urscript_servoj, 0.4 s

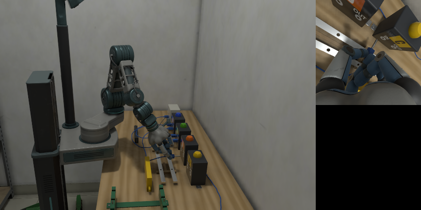R joints -47 122 17 137 -26 8 41, 403 -166 100, 49 -15 -86, -31 -95 -1, 10, tips 0 -13 156, -23 0 99, 0 16 160, 10 0 138. Torso joints 586. Base. Camera 7 -1229 770, 28 90 -34, 96 -28 4
servoj([-0.8229, 2.1246, 0.2900, 2.3870, -0.4519, 0.1390, 0.7242])
rq_move(239)
set_thumb([0.000, -0.013, 0.156])
set_index([-0.023, 0.000, 0.099])
set_middle([0.000, 0.016, 0.160])
set_ring([0.010, 0.000, 0.138])
set_torso([0.586])
set_base([0.000, 0.000, 0.0000])

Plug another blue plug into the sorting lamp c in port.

servoj([-0.7391, 2.1207, 0.5123, 2.2702, -0.5185, 0.0830, 0.5511])
rq_move(255)
set_thumb([0.000, 0.002, 0.148])
set_middle([0.000, -0.003, 0.150])
set_ring([0.011, 0.000, 0.137])
set_base([0.000, 0.000, -0.0002])
